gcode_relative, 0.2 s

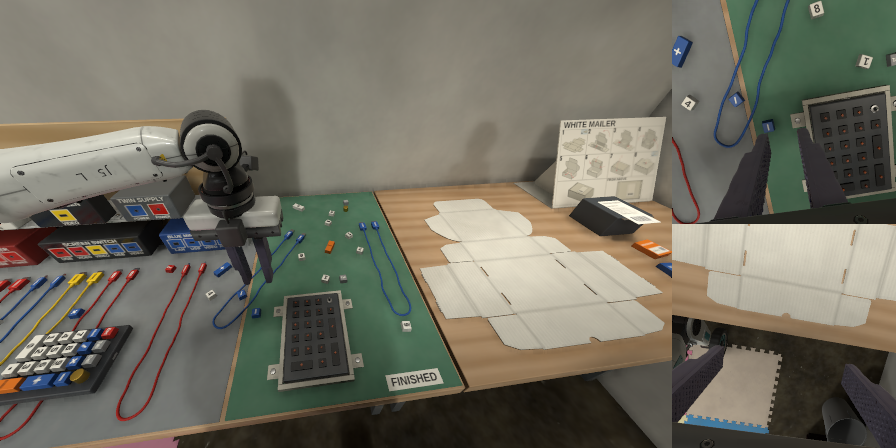R 259 -560 271, 0 0 -100, 0 -100 0, 128. L 449 98 122, 0 0 -100, -6 -100 0, 30. Base. Head -8 39. Camera 155 -12 474, 77 -11 -63, -14 -99 0

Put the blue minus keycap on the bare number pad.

M100 (base) 0.0 0.0 2.5
